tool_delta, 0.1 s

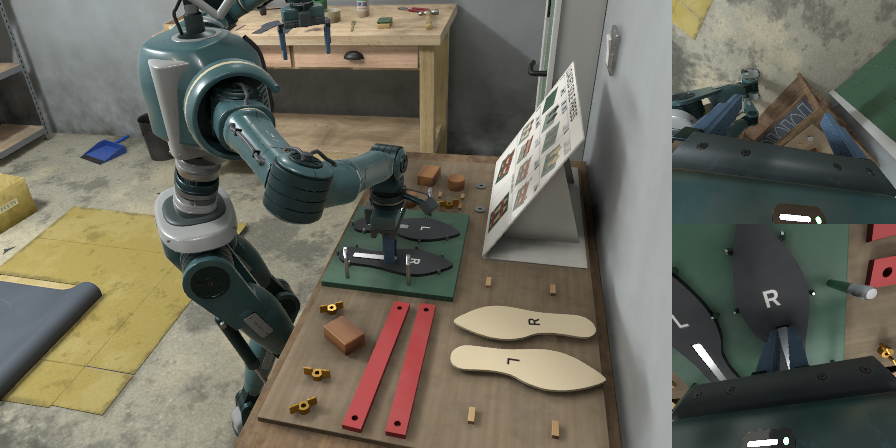R 56 684 969, 0 100 0, -29 0 -96, 13. L -117 443 1622, -1 100 0, 97 1 22, 110. Base. Camera 730, -4 53 85, 100 8 0

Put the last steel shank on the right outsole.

R500500505500500500487 L500500500 B500500500
